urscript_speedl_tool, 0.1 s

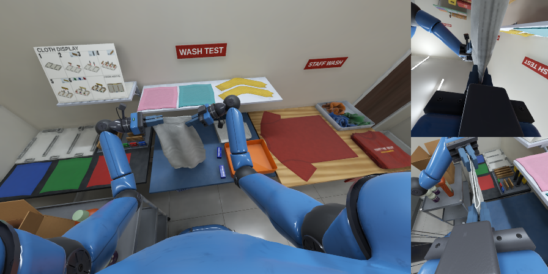R -83 486 470, -88 47 -6, -7 -1 100, 9. L -209 451 456, 95 7 30, -30 0 95, 9. Base. Head -6 52. Camera 1752, 0 79 62, 100 0 0

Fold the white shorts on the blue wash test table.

speedl(in_tool([0.000, 0.000, 0.000, 0.00, 0.00, 0.00]), a=5) # right
rq_move(236) # right
speedl(in_tool([0.000, 0.000, 0.000, 0.00, 0.00, 0.00]), a=5) # left
rq_move(241) # left
set_base([0.000, 0.000, 0.00])
set_head([0.00, 0.00])
